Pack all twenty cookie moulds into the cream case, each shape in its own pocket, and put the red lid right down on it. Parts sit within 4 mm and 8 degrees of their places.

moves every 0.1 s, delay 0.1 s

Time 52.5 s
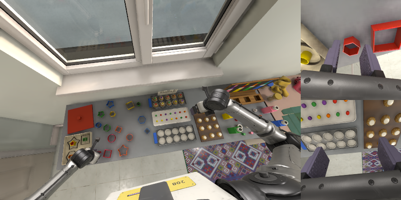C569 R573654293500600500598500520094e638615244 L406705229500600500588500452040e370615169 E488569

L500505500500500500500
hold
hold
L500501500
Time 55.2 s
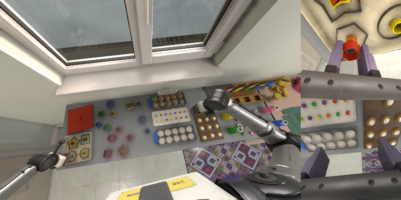C569 R573654293500600500598500520094e638615244 L358699224500600500594500467030e357588175 E488569

L501517500
L501515500500500501500
L500511500500500501506e506515495
L500506500
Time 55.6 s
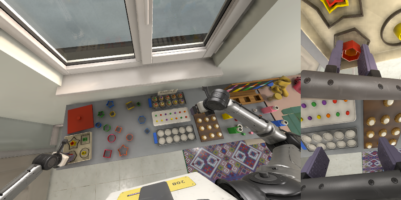C569 R573654293500600500598500520094e638615244 L358705224500600500594500467030e360595173 E488569

hold
hold
hold
hold
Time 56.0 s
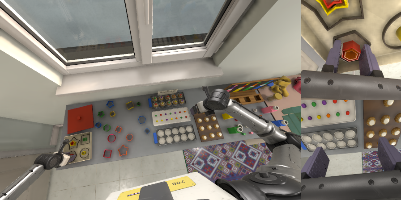C569 R573654293500600500598500520094e638615244 L358706224499600500594501467036e361597172 E488569

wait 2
L500490500
L503482501500500500504
L514479505500501500500
L529484510500503500500
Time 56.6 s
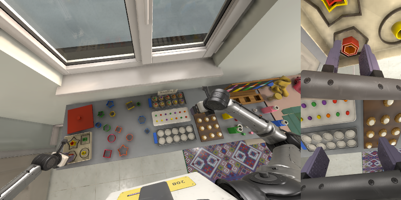C569 R573654293500600500598500520094e638615244 L359702224499600500594501467036e359593173 E488569

L543489514500503499500
L551493517500503499500
L553495517500504500500
L554497518500504500500
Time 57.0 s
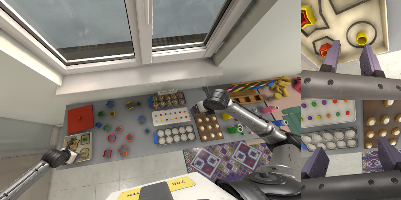C569 R573654293500600500598500520094e638615244 L377697230500600500593500463040e359594173 E488569

L554498518500504500500
L554499518500505500500
L554499517500505500500
L554500517500505499500
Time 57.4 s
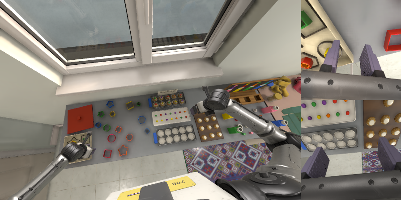C569 R573654293500600500598500520094e638615244 L399696238499600500590501457040e366609173 E488569

L554500518500505499500
L554500518500505500500
L554501518500505500500
L554501517500505500500
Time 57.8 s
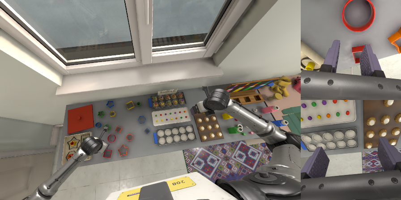C569 R573654293500600500598500520094e638615244 L422696245499600500587500450040e376626179 E488569

L553501517500506500500
L553502517500506500500
L553502518500505500500
L554502518500505499500
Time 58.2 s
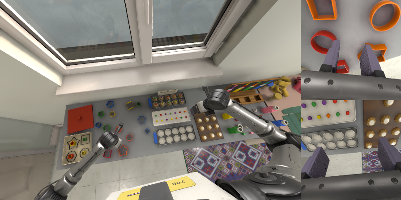C569 R573654293500600500598500520094e638615244 L444697252499600500582500443040e390641188 E488569

L554503518500505499500
L553503517500505500500
L554503517500504500500
L554503517500504500500
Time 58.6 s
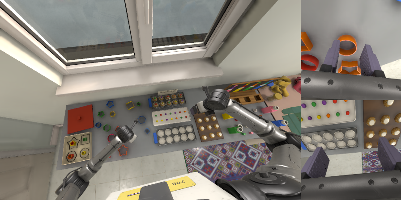C569 R573654293500600500598500520094e638615244 L466698259499600500578500438040e407651200 E488569

L552504517500504500500
L548505516500503500500
L537504512500503499500
L524503507500503499500
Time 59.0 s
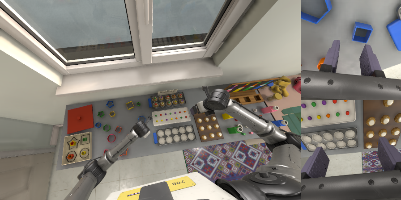C569 R573654293500600500598500520094e638615244 L487700266499600499575500434040e425656210 E488569

L510502503
L503500501
hold
hold
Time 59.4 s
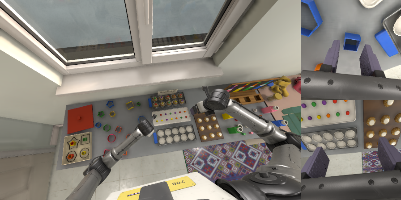C569 R573654293500600500598500520094e638615244 L491700268500600499574500432040e430657214 E488569

L500507500
L501513500501501500500
L501517500
L501515500500500500488
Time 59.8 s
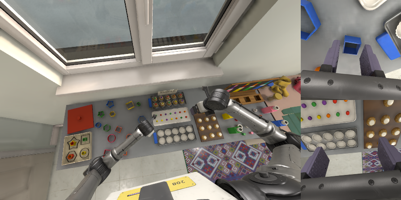C569 R573654293500600500598500520094e638615244 L491703268500600500573500432040e430657213 E488569

L500510500
L500504500
L500501500
hold
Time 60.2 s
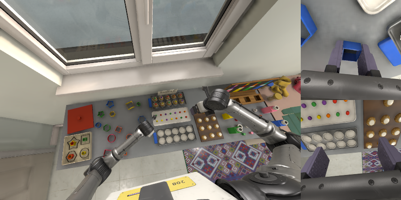C569 R573654293500600500598500520094e638615244 L492707268500600500573500432031e431657213 E488569

L500501500500500500497
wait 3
L500490499
L498480499
L487477499500497500500
L473482497500494500500
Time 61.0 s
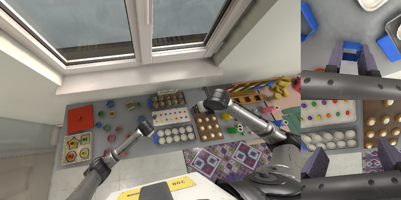C569 R573654293500600500598500520094e638615244 L491703267500600500573500432030e430657213 E488569

L457487494500491500500
L448490493500490500500
L444493492500489500500
L444496493500489501500
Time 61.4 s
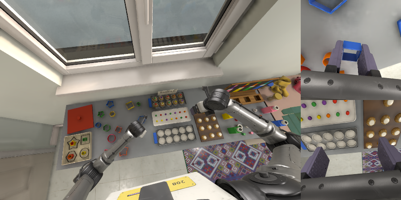C569 R573654293500600500598500520094e638615244 L476697266500600500581500441030e419655207 E488569

L444498493500488501500
L444498493500487500500
L444498492500486500500
L444499492500485500500
